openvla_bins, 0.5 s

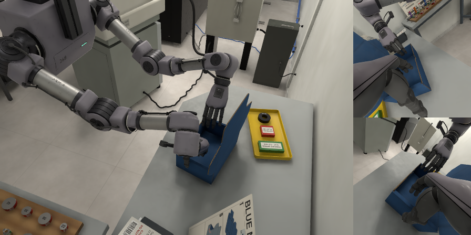R 53 148 996, -2 72 70, 40 -63 66, 54, tips 15 12 124, 24 81 125, 5 81 125, -11 40 66, -27 37 59. L 141 -12 1130, -1 69 73, 38 -67 64, 96, tips 15 12 123, 26 -106 124, 5 -106 125, -16 -106 122, -40 -102 103. Base. Camera 1695, 1 -70 -71

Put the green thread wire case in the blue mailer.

128 117 117 128 128 128 143 128 128 128 128 128 128 128 128 128 128 128 128 128 128 128 128 128 128 128 128 128 255 128 128 128 128 128 128 128 128 128 128 128 128 128 128 128 128 128 128
